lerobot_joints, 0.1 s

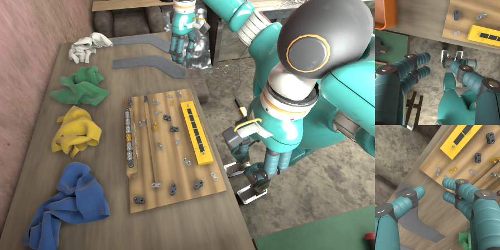R joints 154 85 -84 120 124 -98 36, 399 -192 184, 3 3 -100, 82 56 4, 25, tips 0 -27 146, 12 15 147, -12 15 147. L joints 156 84 -84 109 -55 107 -27, 420 222 224, 0 0 -100, 0 -100 0, 29, tips 0 27 146, 12 -18 147, -12 -18 147. Torso joints 293. Base. Camera 601 334 550, -23 -57 -79, -93 38 1
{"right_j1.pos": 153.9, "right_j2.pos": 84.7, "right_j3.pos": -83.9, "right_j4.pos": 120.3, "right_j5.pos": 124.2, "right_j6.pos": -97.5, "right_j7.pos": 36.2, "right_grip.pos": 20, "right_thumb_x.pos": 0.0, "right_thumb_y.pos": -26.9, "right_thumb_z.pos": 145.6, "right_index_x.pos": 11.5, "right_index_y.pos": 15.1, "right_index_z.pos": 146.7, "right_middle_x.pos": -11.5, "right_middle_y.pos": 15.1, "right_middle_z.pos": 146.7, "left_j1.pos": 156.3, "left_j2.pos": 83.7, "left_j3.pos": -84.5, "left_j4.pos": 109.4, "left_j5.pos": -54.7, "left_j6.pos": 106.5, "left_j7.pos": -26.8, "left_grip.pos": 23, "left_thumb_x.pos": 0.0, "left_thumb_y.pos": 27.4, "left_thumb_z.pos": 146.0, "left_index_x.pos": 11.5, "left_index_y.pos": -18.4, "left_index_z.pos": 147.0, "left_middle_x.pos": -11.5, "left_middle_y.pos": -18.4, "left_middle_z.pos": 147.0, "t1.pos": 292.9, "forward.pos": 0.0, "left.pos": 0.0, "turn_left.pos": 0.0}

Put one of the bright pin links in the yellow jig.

{"right_j1.pos": 151.9, "right_j2.pos": 85.2, "right_j3.pos": -85.5, "right_j4.pos": 121.3, "right_j5.pos": 121.3, "right_j6.pos": -94.8, "right_j7.pos": 43.0, "right_grip.pos": 9, "right_thumb_x.pos": 0.0, "right_thumb_y.pos": -14.9, "right_thumb_z.pos": 145.6, "right_index_x.pos": 11.5, "right_index_y.pos": 12.3, "right_index_z.pos": 146.8, "right_middle_x.pos": -11.5, "right_middle_y.pos": 12.3, "right_middle_z.pos": 146.8, "left_j1.pos": 156.3, "left_j2.pos": 83.7, "left_j3.pos": -84.5, "left_j4.pos": 109.4, "left_j5.pos": -54.7, "left_j6.pos": 106.5, "left_j7.pos": -26.8, "left_grip.pos": 14, "left_thumb_x.pos": 0.0, "left_thumb_y.pos": 22.4, "left_thumb_z.pos": 144.0, "left_index_x.pos": 11.5, "left_index_y.pos": -12.4, "left_index_z.pos": 145.0, "left_middle_x.pos": -11.5, "left_middle_y.pos": -12.4, "left_middle_z.pos": 145.0, "t1.pos": 292.9, "forward.pos": -0.1, "left.pos": 0.0, "turn_left.pos": 0.0}
